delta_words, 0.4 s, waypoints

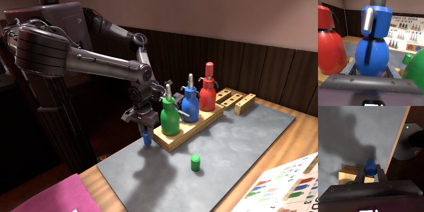R -94 509 588, 0 100 0, -84 0 54, 32. L 110 482 701, 78 21 -59, -60 0 -80, 78. Base. Camera 585, -4 53 85, 100 8 0

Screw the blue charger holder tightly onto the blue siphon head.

R right 16 up 158 away 17 ccw 10 close 10 L away 1 tipaway 0 close 17 B500500500
